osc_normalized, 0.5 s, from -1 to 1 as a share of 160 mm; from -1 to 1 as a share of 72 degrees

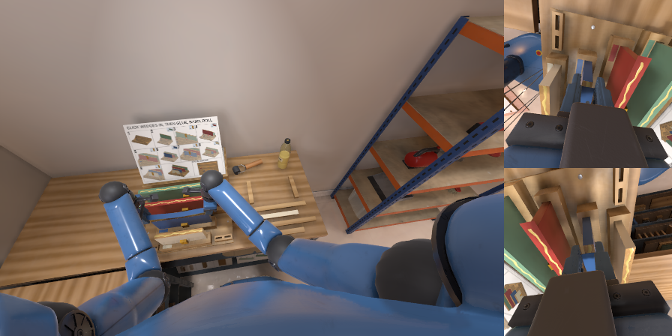R 456 124 172, 0 22 -98, -100 0 0, 23. L 455 387 170, 0 0 -100, 100 0 0, 23. Base. Camera 103 -9 933, 58 -9 -81, -15 -99 0

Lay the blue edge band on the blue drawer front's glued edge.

[0.000, 0.000, 0.000, 0.000, 0.000, 0.000, 0.56, 0.000, 0.003, -0.005, 0.000, 0.000, 0.000, 0.57, 0.000, 0.000, 0.000]
